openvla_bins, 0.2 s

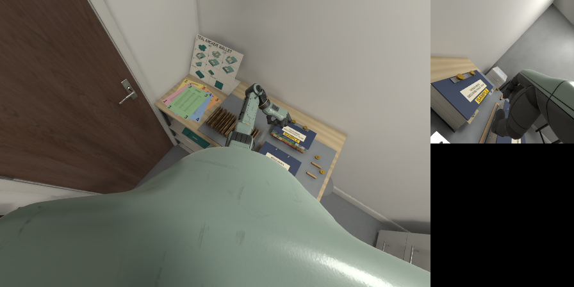R 375 -106 887, 27 64 72, 83 21 -51, 18, tips 22 30 128, 23 82 130, 8 53 90, -13 48 80. Base. Camera 1737, 0 -43 -90

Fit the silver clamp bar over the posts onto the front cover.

122 124 133 146 128 153 40 128 128 128 128 128 128 128 128 128 128 128 128 128 128 128
